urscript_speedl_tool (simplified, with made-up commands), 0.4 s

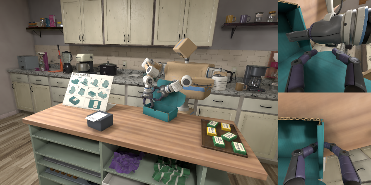R 83 443 1114, 3 100 4, -77 0 64, 3, tips 0 -17 143, 0 2 143. L 128 338 1140, -60 50 63, -34 -87 37, 40, tips 0 29 146, 0 -28 146. Base. Camera 468, 1 27 96, 100 -3 0

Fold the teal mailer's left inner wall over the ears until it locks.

right: speedl(in_tool([-0.001, 0.006, 0.001, 0.00, 0.00, 0.00]), a=5)
right: rq_move(255)
right: set_thumb([0.000, 0.000, 0.000])
right: set_index([0.000, 0.000, 0.000])
left: speedl(in_tool([0.001, 0.002, 0.005, 0.00, 0.00, 0.00]), a=5)
left: rq_move(173)
left: set_thumb([0.000, 0.000, 0.000])
left: set_index([0.000, 0.000, 0.000])
set_base([0.000, 0.000, 0.000])
